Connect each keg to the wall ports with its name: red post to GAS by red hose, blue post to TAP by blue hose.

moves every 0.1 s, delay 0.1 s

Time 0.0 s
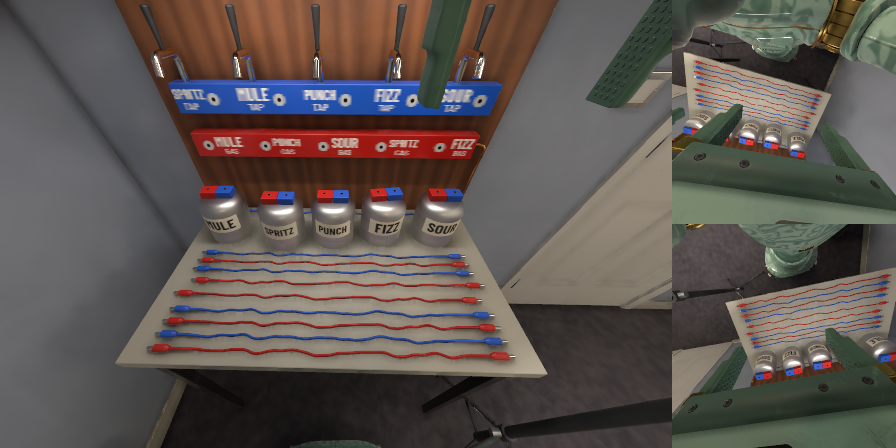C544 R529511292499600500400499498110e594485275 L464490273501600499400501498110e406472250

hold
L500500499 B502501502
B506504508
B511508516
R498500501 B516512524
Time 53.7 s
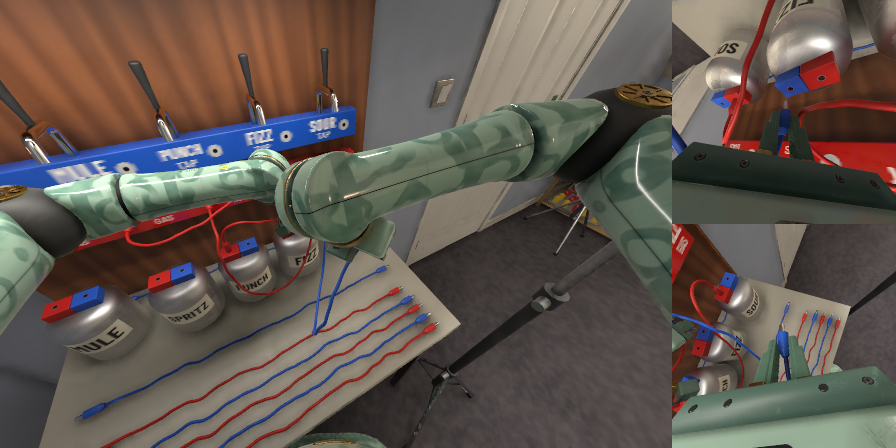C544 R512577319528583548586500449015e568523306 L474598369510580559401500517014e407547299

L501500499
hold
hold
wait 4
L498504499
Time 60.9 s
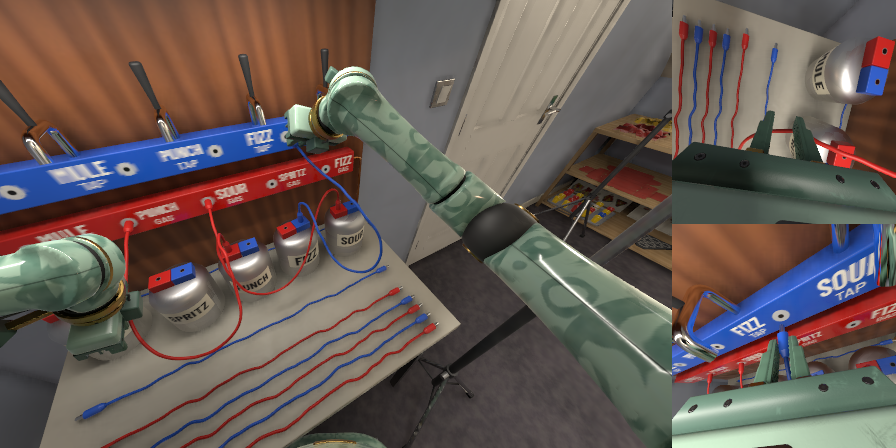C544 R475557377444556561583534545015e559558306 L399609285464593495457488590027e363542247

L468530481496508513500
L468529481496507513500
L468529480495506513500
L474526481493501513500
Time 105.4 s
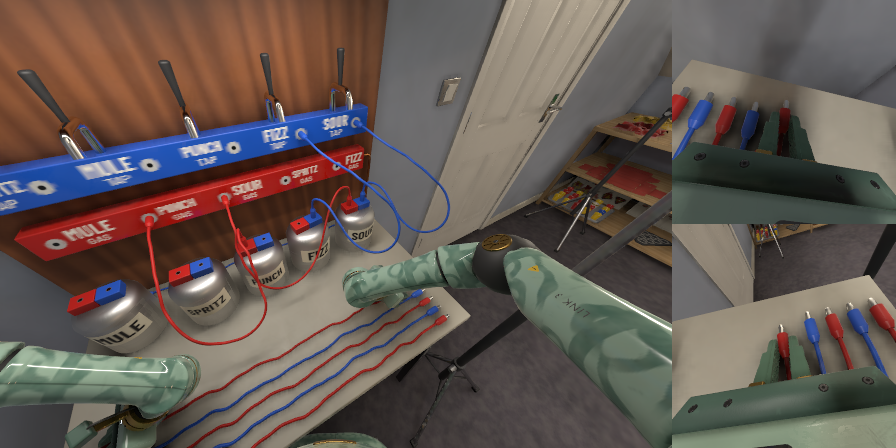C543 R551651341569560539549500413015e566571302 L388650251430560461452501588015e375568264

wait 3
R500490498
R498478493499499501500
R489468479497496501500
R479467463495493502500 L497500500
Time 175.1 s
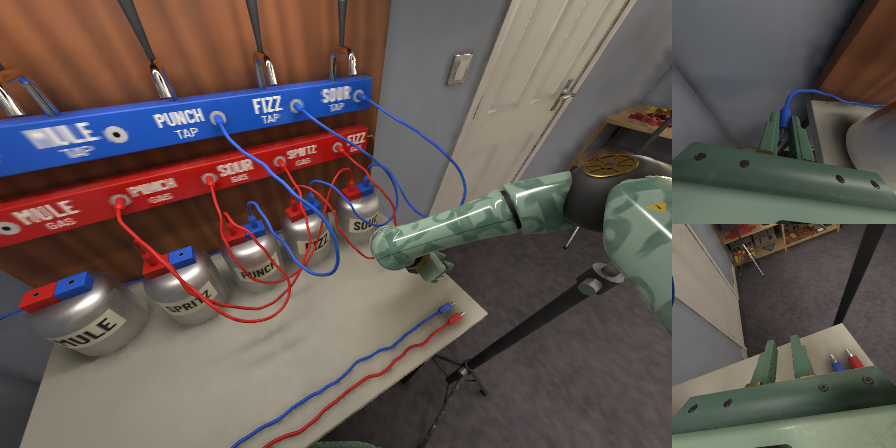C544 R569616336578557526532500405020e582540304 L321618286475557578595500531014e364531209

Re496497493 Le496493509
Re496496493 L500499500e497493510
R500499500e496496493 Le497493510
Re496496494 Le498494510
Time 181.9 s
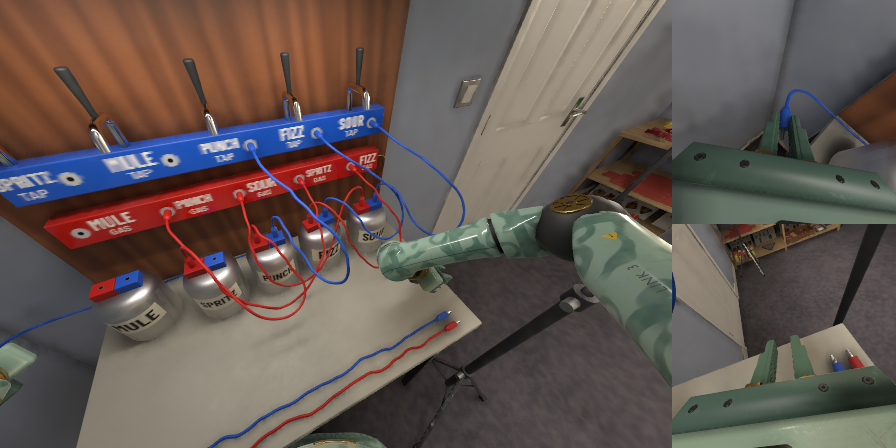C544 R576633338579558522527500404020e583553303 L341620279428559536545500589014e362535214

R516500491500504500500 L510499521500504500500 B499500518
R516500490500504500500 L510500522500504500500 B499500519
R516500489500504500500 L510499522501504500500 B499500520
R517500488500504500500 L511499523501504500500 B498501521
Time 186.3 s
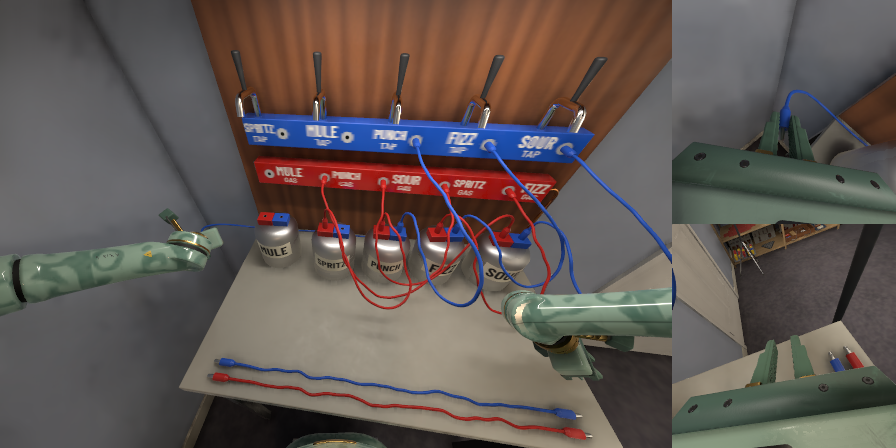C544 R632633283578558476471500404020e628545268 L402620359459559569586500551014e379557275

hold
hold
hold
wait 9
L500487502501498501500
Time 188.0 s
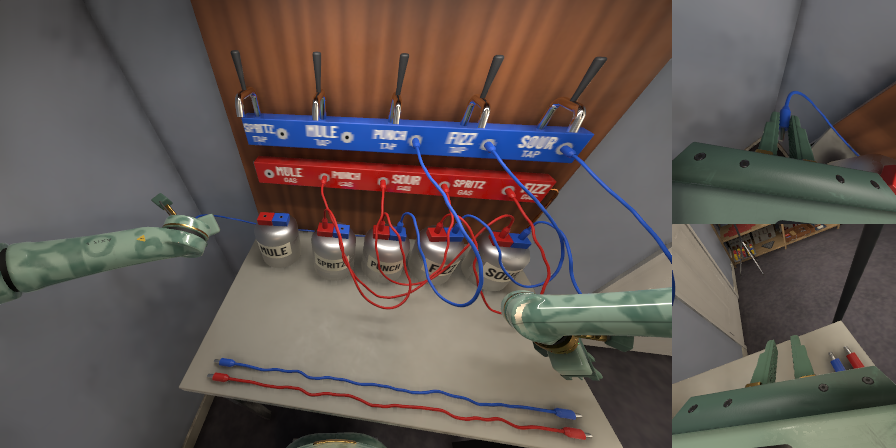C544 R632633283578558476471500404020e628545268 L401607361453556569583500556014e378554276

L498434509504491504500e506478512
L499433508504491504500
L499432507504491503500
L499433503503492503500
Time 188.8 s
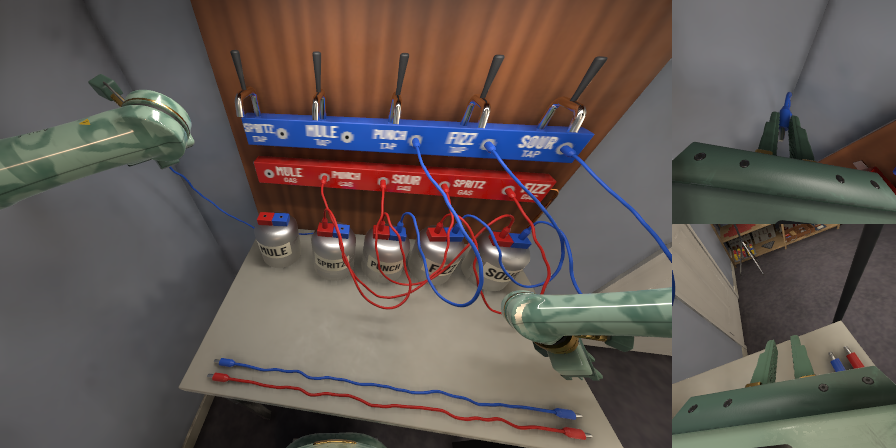C544 R632633283578558476471500404020e628545268 L400552365436546561569500572015e383536283

L499435486
L499437483
L500437480500499500500
L501439478
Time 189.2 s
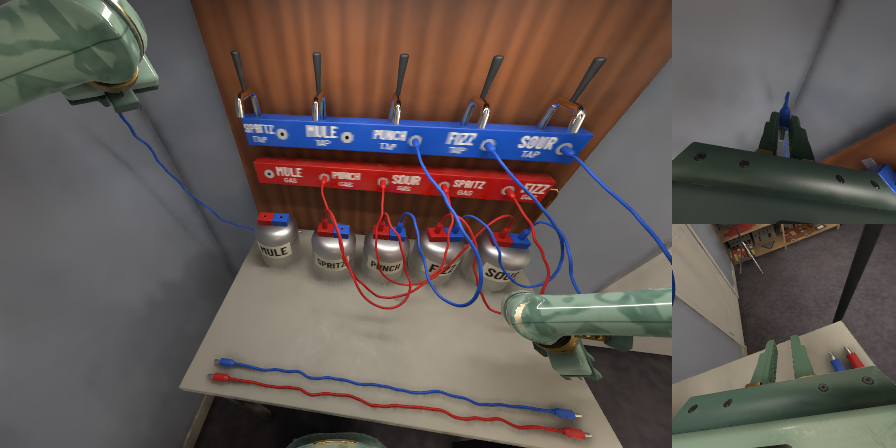C544 R632633283578558476471500404020e628546268 L400526359434545560567500574015e384524282

L504440476499501499500e505457485
L512443472498504499500e505449476
L522451466498506498500e507449471
L536469463497509498500e507459474
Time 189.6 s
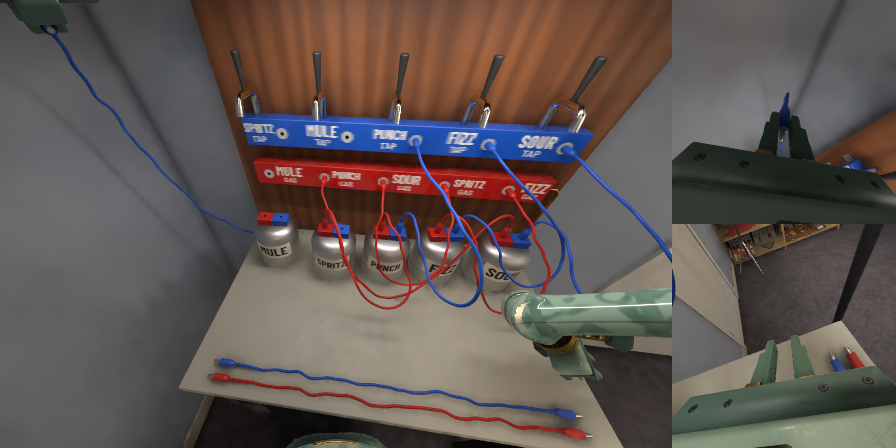C544 R632633283578558476471500404020e628545268 L403501348437547561570500572015e386507276

L543486465497511498500
L530496478498508498500
hold
L501501500
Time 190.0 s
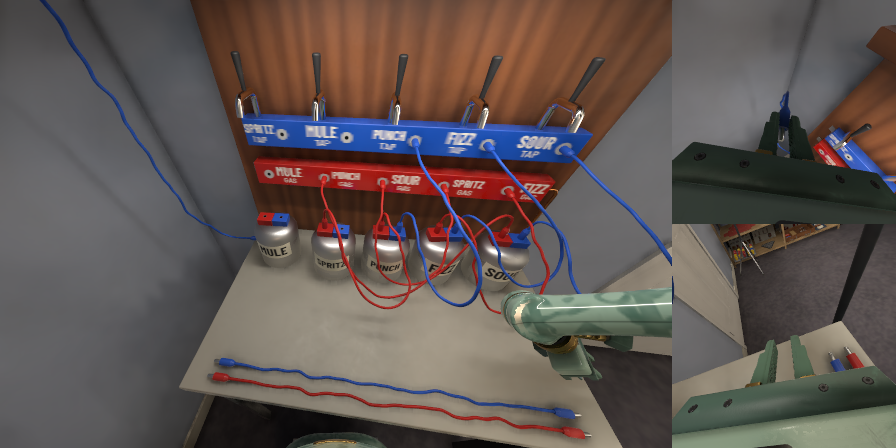C543 R632633283578558476471500404020e628546269 L417496337446551567578500563015e388494268

hold
hold
L501499499500500501500
hold
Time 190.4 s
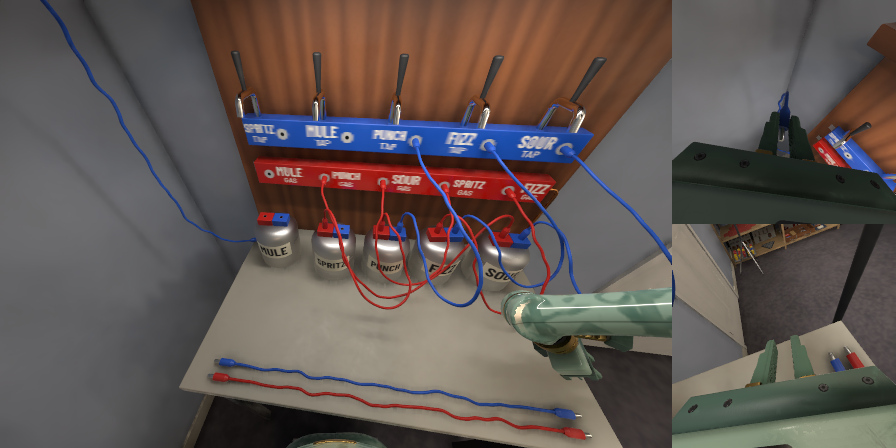C544 R632633283578558476471500404020e628546269 L417496337446551567578500563015e388494267

hold
hold
hold
hold
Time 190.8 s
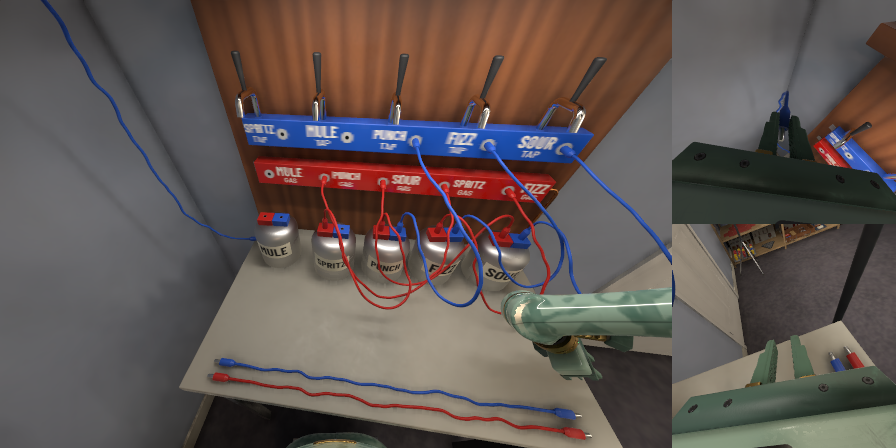C544 R632633283578558476471500404020e628546268 L417496337446551567578501563015e389494267

hold
hold
hold
hold
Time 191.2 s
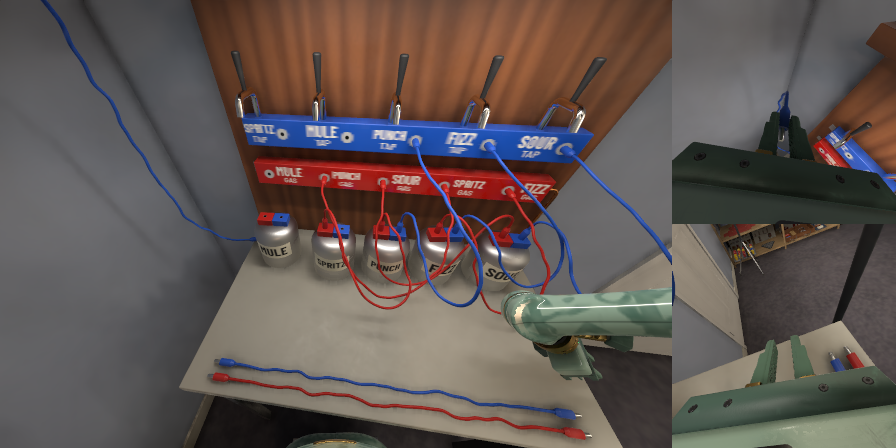C544 R632633283578558476471500404020e628546268 L417496337446551567578501563015e389494267

hold
hold
hold
hold
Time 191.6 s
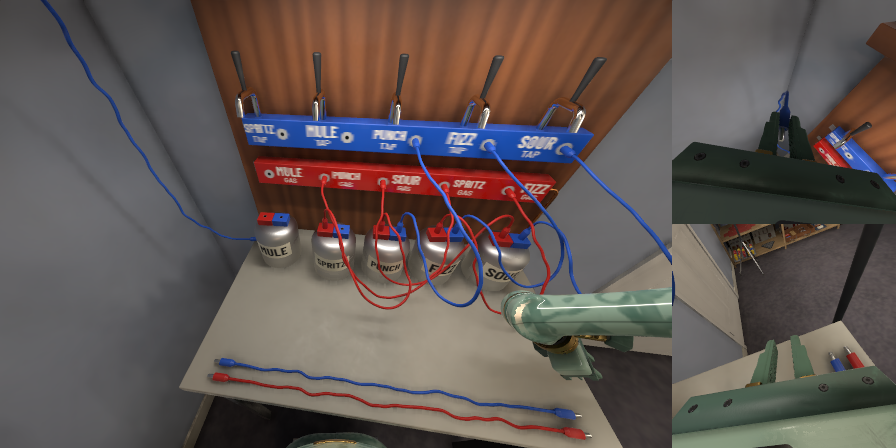C544 R632633283578558476471500404020e628546268 L417496337446551567578501563015e389494267

L503493497502505500500
L508486493504510501500
L513479488506516502500
L516474484508521502500
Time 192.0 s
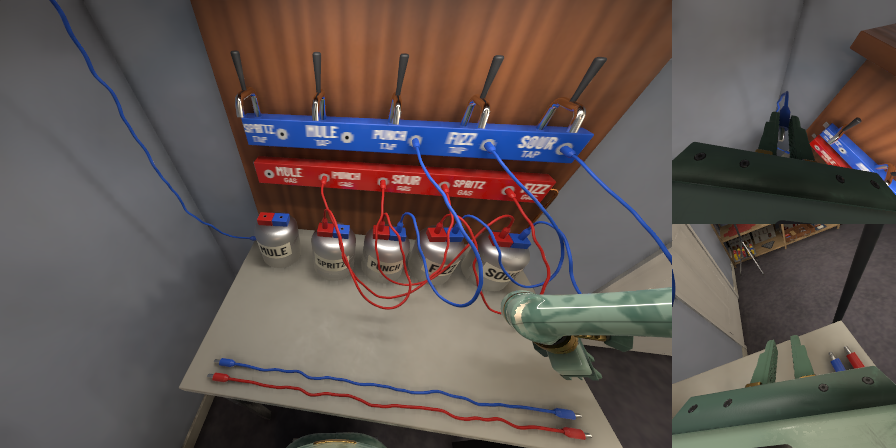C544 R632633283578558476471500404020e628546268 L419492335452548573583499555015e387495267

L519471482509524502500
L520471481509525502500
L522472479508526502500
L524475477507527502500
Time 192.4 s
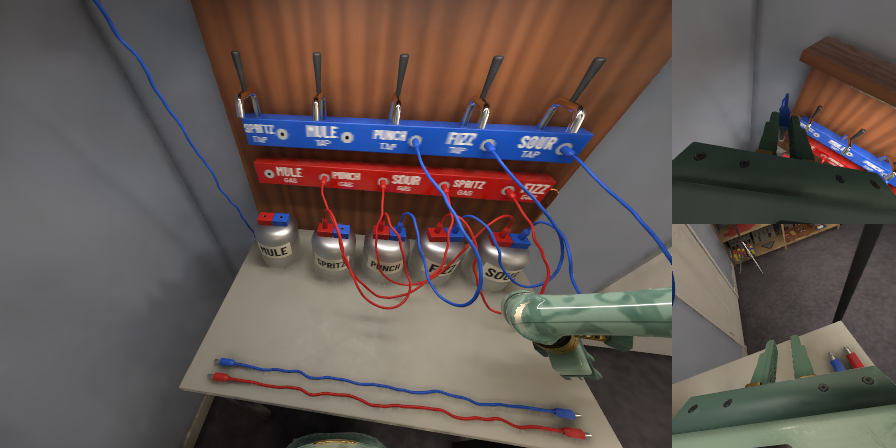C544 R632633283578558476471500404020e628546268 L427480328479537590597497524015e382500265

L525479476505527502500
L526484475504527502500
L527489475503528502500
L529492473501528502500
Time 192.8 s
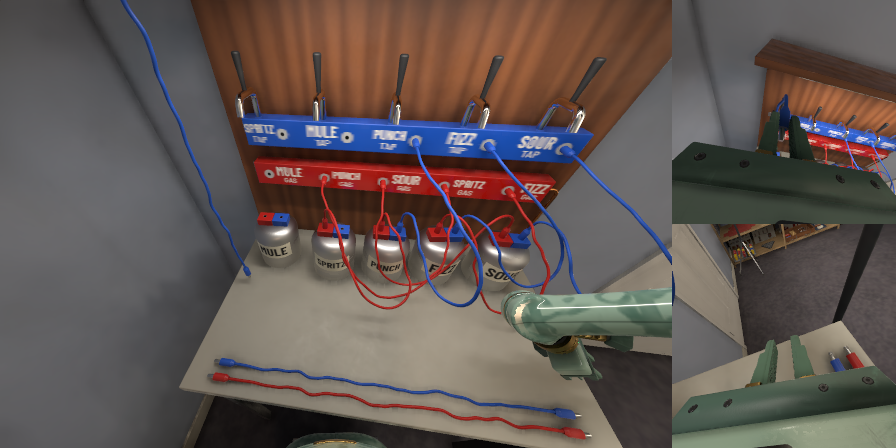C544 R632633283578558476471500404020e628546268 L438472318514531594599500485015e379505265

L530496472500528503500
L531500470499528503500
L531505470497528503500
L531507470495527503500
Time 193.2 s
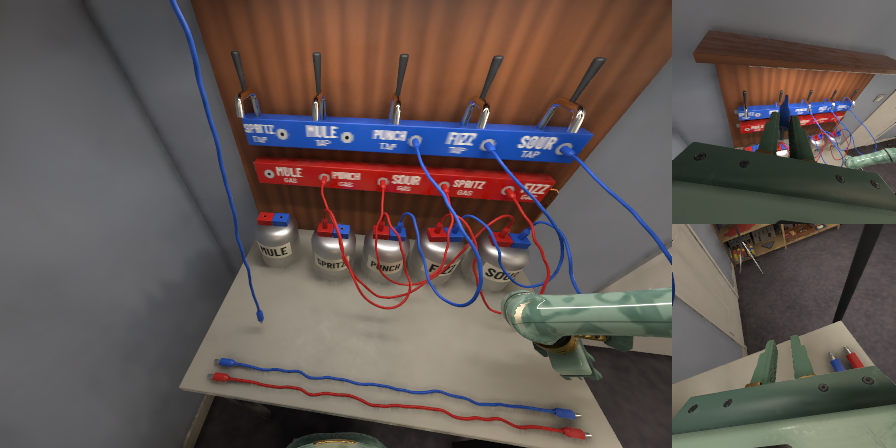C544 R632633283578558476471500404020e628546268 L450471306548532582586503449015e378508266

L535506470496528502500
L539503471497528500500
L544499474498528498500
L549494478498527495500
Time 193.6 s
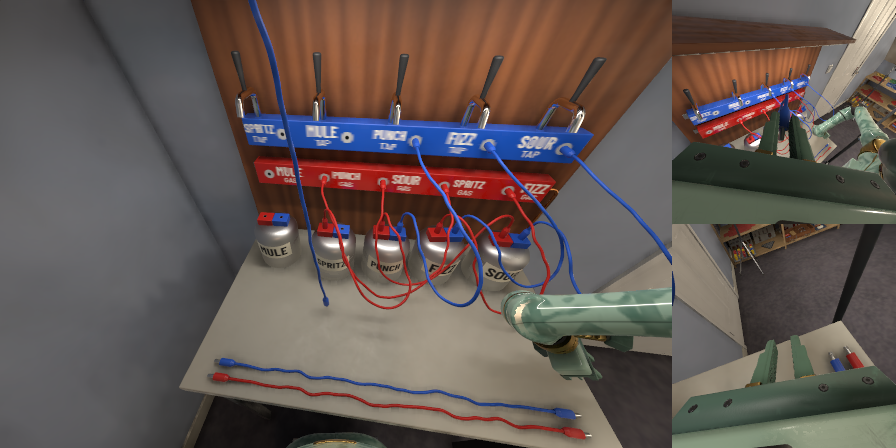C543 R632633283578558476471500404020e628546268 L465473295574536556560502420015e381510272

L556487483500526492500
L561481489501525488500
L563475494501523485500
L563472499501520482500
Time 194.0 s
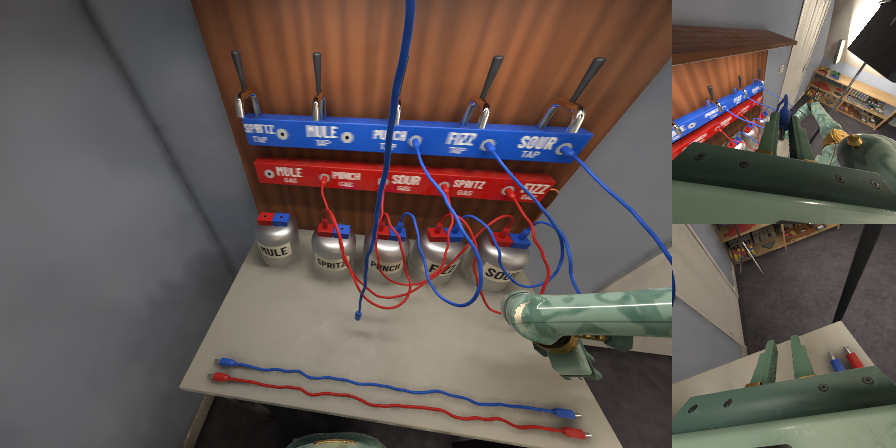C544 R632633283578558476471500404020e628546269 L488467289593526526527498404015e395511287

L561470502502517481500e558512532
L559472503502515482500e560513526
L548487502502515488500
L533506500503515496500
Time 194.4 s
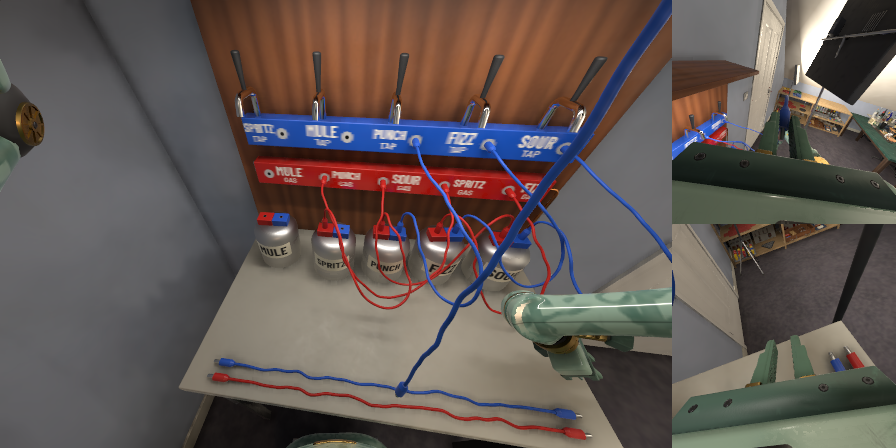C544 R632633283578558476471500404020e628545268 L513455289600503502502497400015e419514300

L502529497502510507500
L473545495502503517500
L457554494502499521500
L457556496502498522500
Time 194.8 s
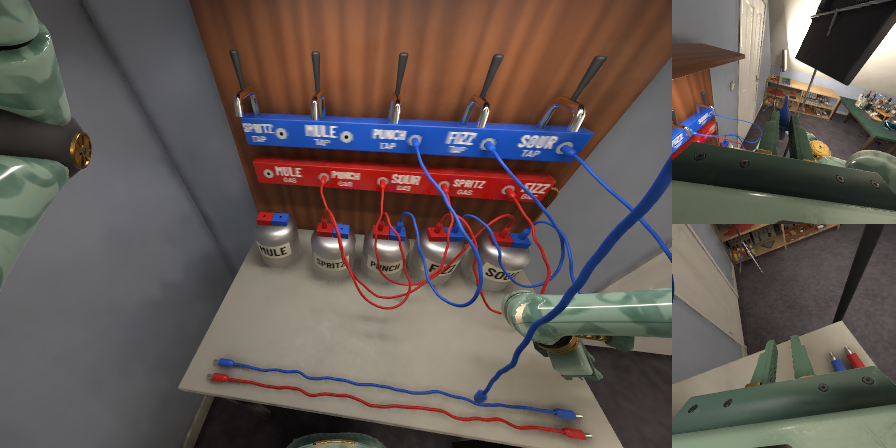C544 R632633283578558476471500404020e628545268 L511469288598515492492500400015e423521303

L461559499502498522500
L464560502501498522500
L466560505501499520500e463514484
L467560507501499519500
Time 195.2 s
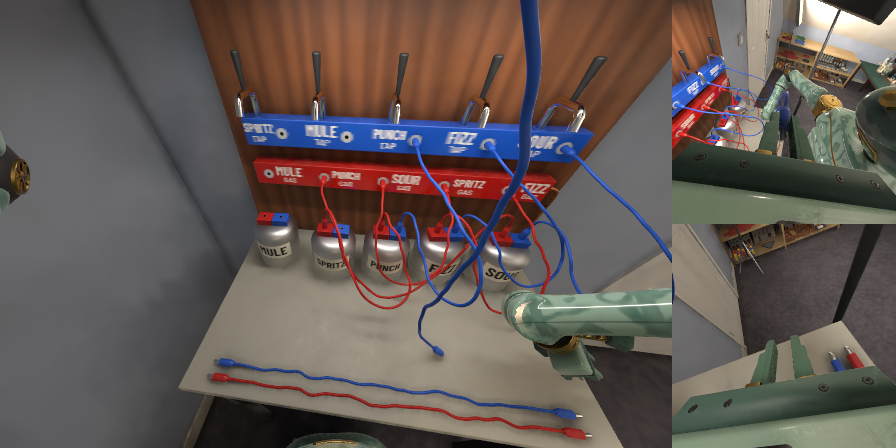C544 R632633283578558476471500404020e628545268 L495493288590543495495500400015e405527298

L468562508500498518500
L470561509500498517500
L472558509501499516500
L474552508501499515500
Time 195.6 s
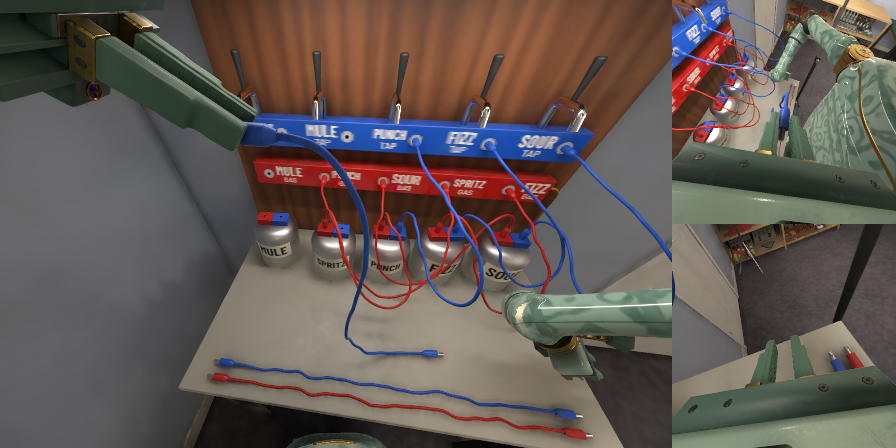C544 R632633283578558476471500404020e628545268 L482519291577563497497500400015e392536291

L480541506500499512500
L486529504500499508500
L493515502
L497505501500500502500
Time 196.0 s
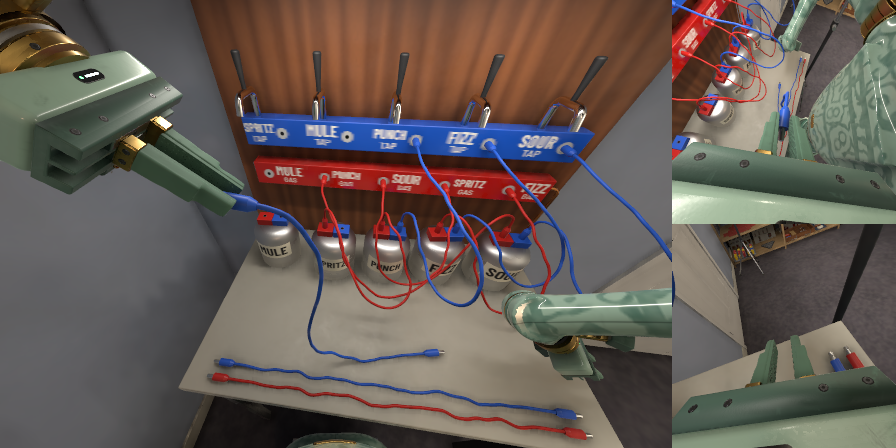C544 R632633283578558476471500404020e628545268 L474534294568574498498500400015e385542285

hold
hold
hold
hold
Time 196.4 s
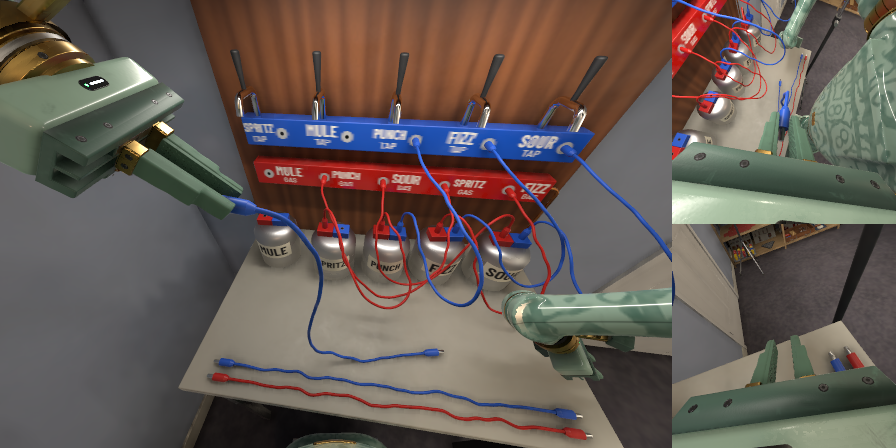C544 R632633283578558476471500404020e628545268 L474535294567574498497500400015e385542285

hold
hold
hold
hold
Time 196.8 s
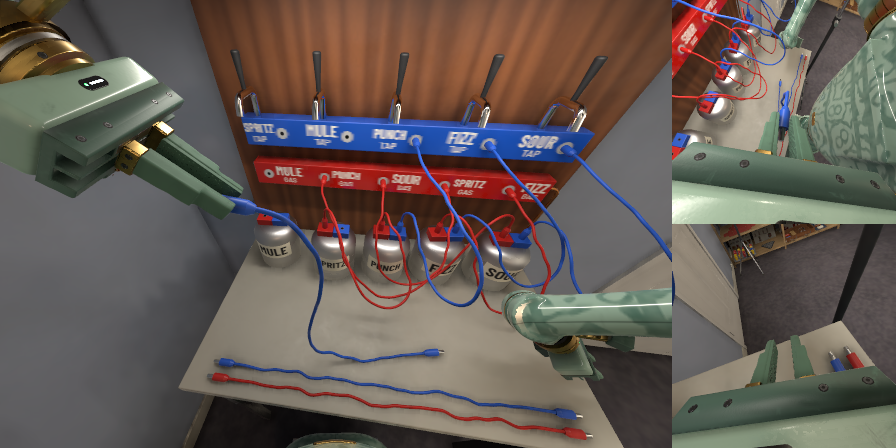C544 R632633283578558476471500404020e628545268 L474535294567574498498500400015e385542285

hold
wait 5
R498500499 L499500500
R489500497500496500500 L495504501500498501500
R478500495500492500500e497509503 L489508503500496502500
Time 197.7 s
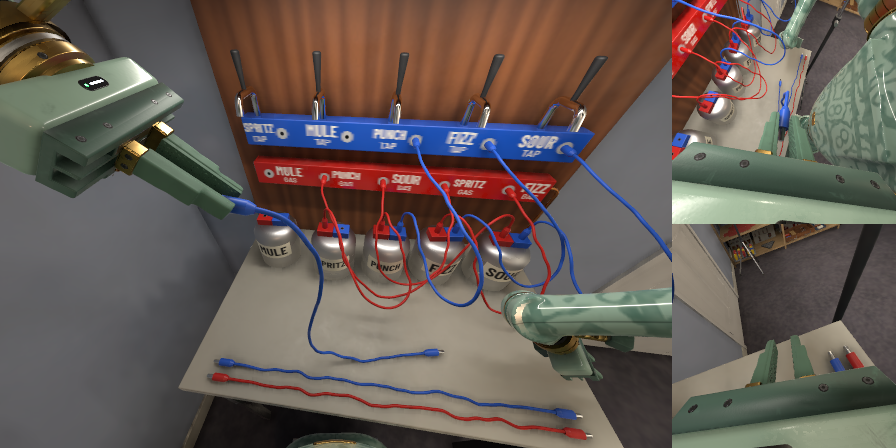C544 R631633282578558477471500404020e628545268 L473535294567574498498500400015e385542285

R464499493500487501500e495516504 L481512504500494504500
R453500491500483501500e487518516 L475516506499493506500
R445501492500481501500e473518534 L470521507499491507500
R441503494500482501500e458517547 L466524509499490508500
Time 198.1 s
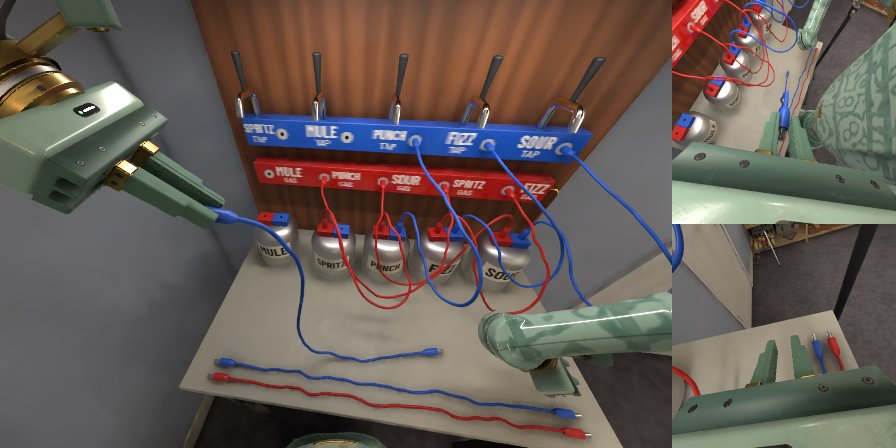C543 R615633280581559493492500400020e625551272 L465541296562579504507499400015e379544279

R440503498500485500500e445517552 L464524510499490508500
R440504502499487500500 L465523509499490508500
R440506507499490500500 L469521508499491508500
R440508512500492500500 L474517506499492507500
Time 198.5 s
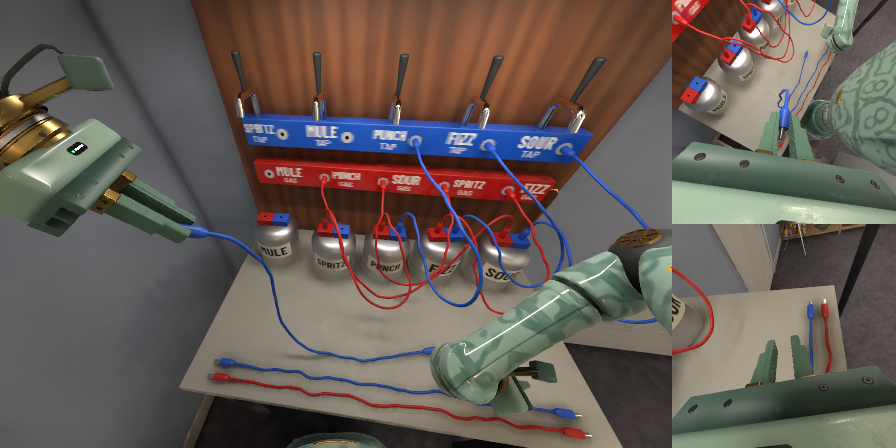C544 R589635279580560511514500401020e604558292 L451552300551585511521499402015e371546267

R441509516e440512522 L481512505499494505500
R443509520500498501500e450511513 L487508503500496503500
R448509522500500501500e457509508 L494504501
R454509522500502501500e463508504 L498501500
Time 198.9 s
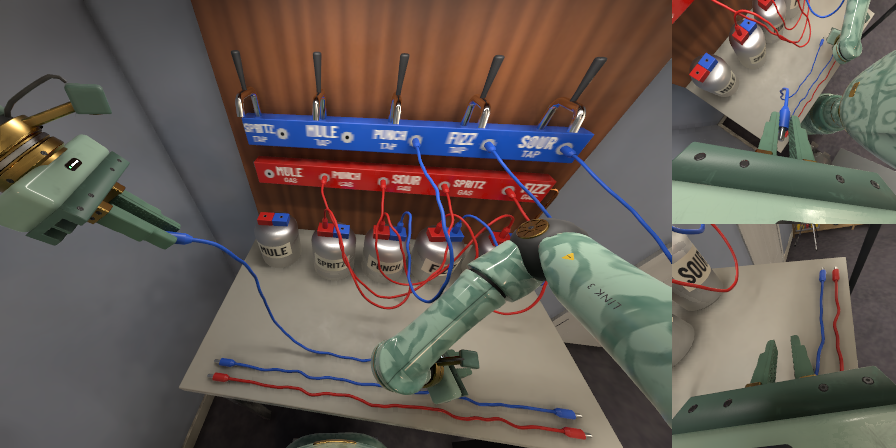C544 R564639286579560516519500402020e578563303 L443556302545588513529500404015e368545261

R466507518e474506501
R477505513500501501500e483505500
R488503507500501500500e492503499
R495501503e497502499
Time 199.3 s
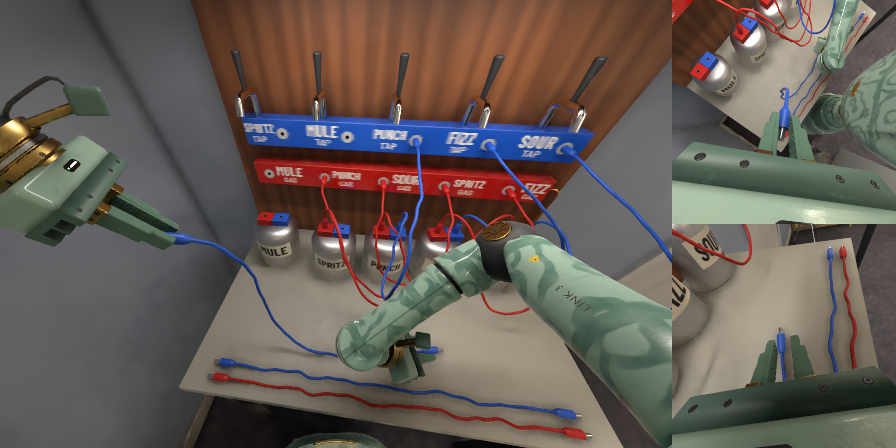C544 R551641293579560513517500401020e565565304 L443556302545588513529500404015e368546260

R499500501
hold
hold
hold
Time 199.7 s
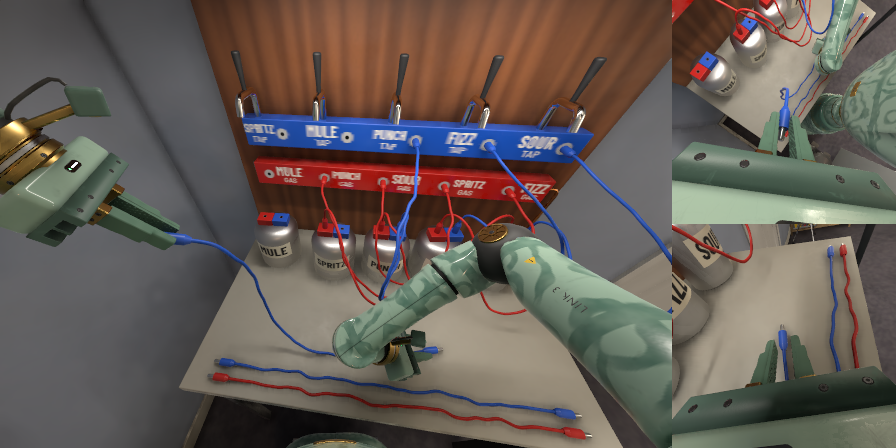C544 R551642293579560513516500401020e564566304 L443556302545588513529500404015e368546260

R504507503500499501500
R507515505500498501500
R510516505500498500500
R511513504
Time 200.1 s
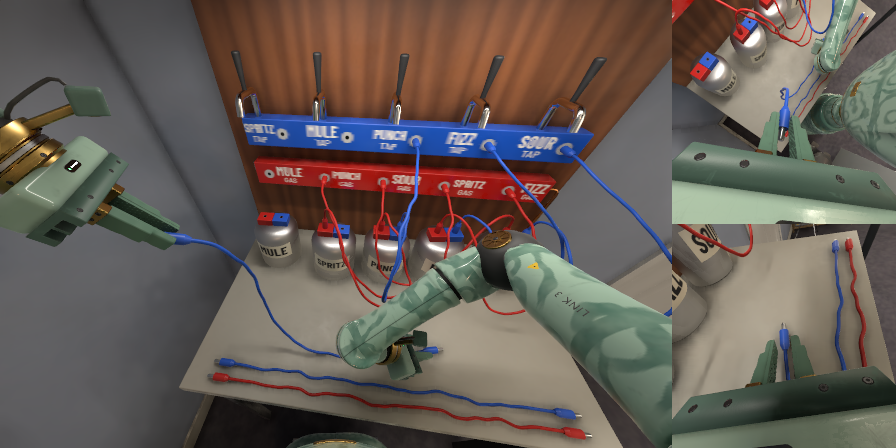C544 R552646295578560514518500402020e566569302 L443556302545588513529500404015e368546260

R511509503
R511506502
hold
R503501500
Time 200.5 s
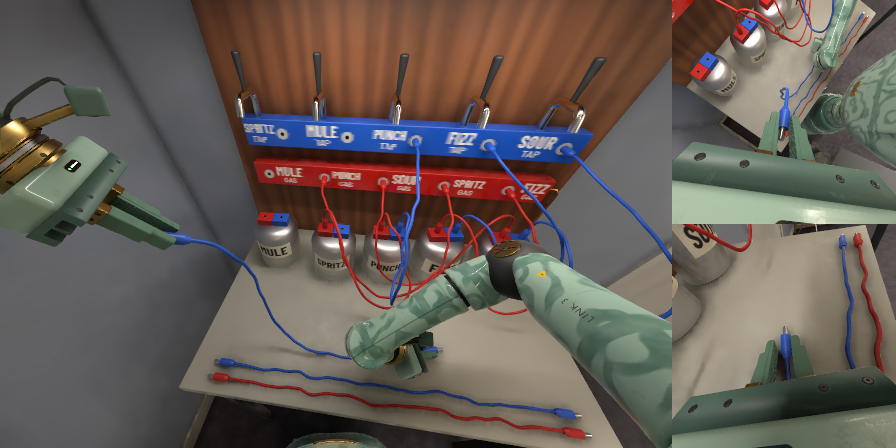C544 R557649296579560515518500402020e571572300 L443556302545588513529500404015e368546260

hold
hold
hold
R500500500
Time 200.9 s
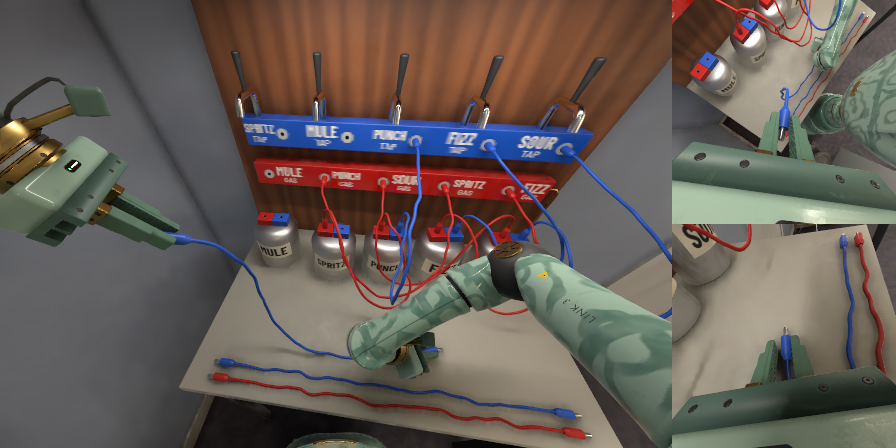C544 R557650296579560515518500402020e572572300 L443556302545588513529500404015e368546260

R500502500
R499503500
R500503500
R500503499
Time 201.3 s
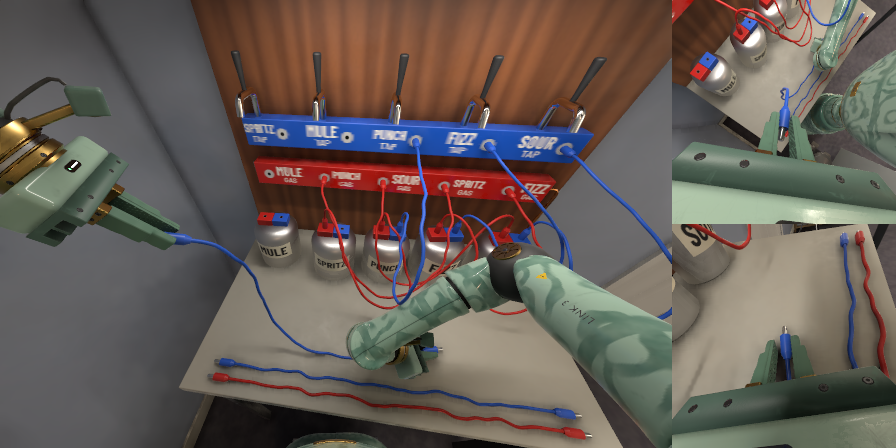C544 R557650296579560515518500402020e572573300 L443556302545588513529500404015e368546260

R500504499
R500504499
R500500500
hold
